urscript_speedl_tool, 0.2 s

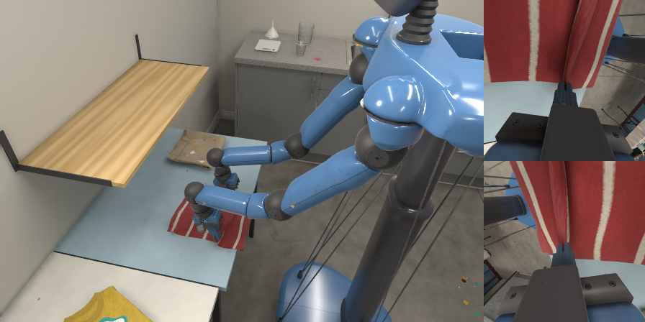R -9 1041 1043, 32 94 -7, -92 33 20, 2. L -70 1042 844, 32 94 -7, 92 -33 -20, 3. Base. Camera 1851, 2 62 78, 100 -2 0

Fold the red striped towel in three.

speedl(in_tool([0.001, 0.035, 0.045, 0.20, -0.02, 0.00]), a=5) # right
rq_move(242) # right
speedl(in_tool([0.001, -0.037, 0.049, -0.21, 0.01, 0.00]), a=5) # left
rq_move(240) # left
set_base([0.000, 0.000, 0.00])
